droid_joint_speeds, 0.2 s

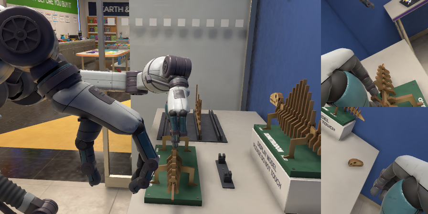R joints 123 87 -63 112 83 -79 24, 652 -519 249, 0 -1 -100, 100 0 0, 50, tips 22 23 153, 30 93 155, 6 94 154. L joints 118 24 -69 93 93 -66 -13, 750 -136 157, 1 -10 -100, -19 98 -10, 3, tips 21 -41 153, 24 -75 155, 9 -54 87. Torso joints 283. Base. Camera 754 -917 489, -6 96 -28, 100 7 1

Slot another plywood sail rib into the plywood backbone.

[0.00, 0.00, 0.00, 0.00, 0.00, 0.00, 0.00, 0.58, 0.000, 0.000, 0.000, 0.000, 0.000, 0.000, 0.000, 0.000, 0.000, 0.07, -0.02, 0.06, -0.03, 0.05, -0.08, 0.02, 0.97, -0.001, 0.000, 0.005, 0.002, -0.005, 0.000, 0.000, 0.001, 0.009, 0.000, 0.000, 0.000, 0.00]
